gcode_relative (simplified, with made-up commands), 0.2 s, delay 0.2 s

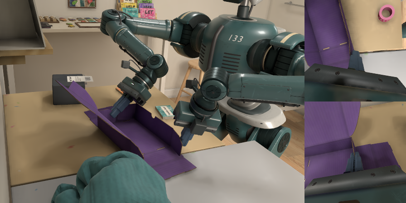R 486 -74 839, 76 -2 -65, -3 -100 0, 1. L 411 173 842, -1 -39 -92, -85 49 -20, 0. Base. Camera 963 718 1275, -57 -72 -39, -80 60 7

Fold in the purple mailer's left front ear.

T1 G91 G1 X0.0 Y0.0 Z0.0 A0.0 B0.0 C0.0 S0.0
T2 G91 G1 X13.2 Y-24.1 Z1.4 A0.9 B-2.7 C-7.4 S0.2
